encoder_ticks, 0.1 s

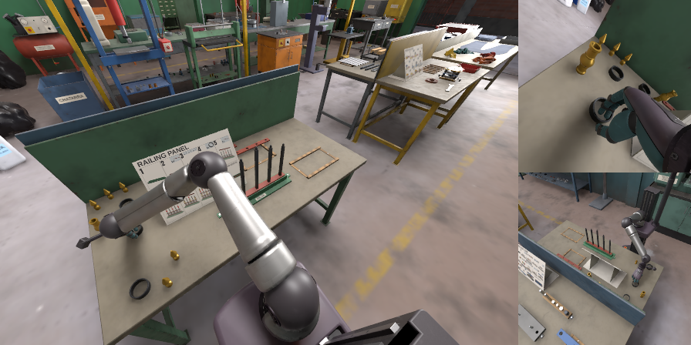R joints -7 69 53 79 78 -53 -90, 594 360 31, 0 0 -100, 99 11 0, 17, tips 15 31 125, 24 63 126, 6 62 125, -10 40 66, -21 39 60. Torso joints 625. Base. Head -31 45. Camera 13 113 753, 60 -37 -71, -52 -86 0
1964,2829,2654,2952,2939,1446,1020,17,15,31,125,24,63,126,6,62,125,-10,40,66,-21,39,60,625,0,0,2048,1694,2559

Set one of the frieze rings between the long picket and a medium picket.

1959,2841,2643,2950,2923,1454,1035,17,15,30,125,24,62,126,6,62,125,-10,40,65,-21,39,60,625,0,0,2048,1695,2560
